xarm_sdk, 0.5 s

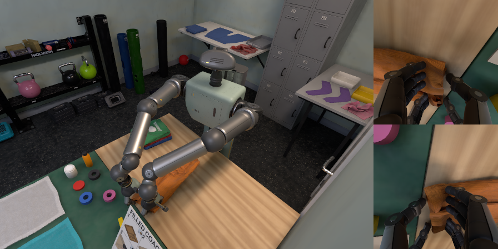R 662 -47 823, -17 12 -98, -98 -11 16, 40, tips 0 -30 145, 23 28 147, 0 28 147, -23 28 147. L 652 44 824, -15 -16 -97, 99 3 -16, 40, tips 0 30 145, 23 -28 146, 0 -28 146, -23 -28 146. Base. Camera 983 467 1824, -62 -43 -66, -60 80 3
right.set_servo_cartesian([662.4, -47.1, 823.3, 170.8, 8.1, -85.0])
right.set_gripper_position(269)
right.move_thumb(0.0, -29.5, 144.9)
right.move_index(23.0, 28.1, 146.6)
right.move_middle(0.0, 28.1, 146.6)
right.move_ring(-23.0, 28.0, 146.8)
left.set_servo_cartesian([652.1, 43.9, 824.1, -170.8, 9.1, 93.2])
left.set_gripper_position(268)
left.move_thumb(0.0, 29.9, 144.5)
left.move_index(23.0, -27.9, 146.5)
left.move_middle(0.0, -27.6, 146.4)
left.move_ring(-23.0, -27.8, 146.4)
base.move(0.0, 0.0, 0.0)

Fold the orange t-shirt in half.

right.set_servo_cartesian([661.5, -46.3, 819.3, 170.8, 8.1, -85.0])
right.move_thumb(0.0, -29.6, 145.0)
right.move_index(23.0, 28.2, 146.6)
right.move_middle(0.0, 27.6, 146.5)
right.move_ring(-23.0, 28.1, 146.7)
left.set_servo_cartesian([651.3, 43.3, 818.8, -170.5, 8.9, 93.3])
left.move_thumb(0.0, 30.1, 144.7)
left.move_index(23.0, -28.1, 146.4)
left.move_middle(0.0, -27.6, 146.0)
left.move_ring(-23.0, -28.0, 146.4)
base.move(0.1, 0.0, 0.0)
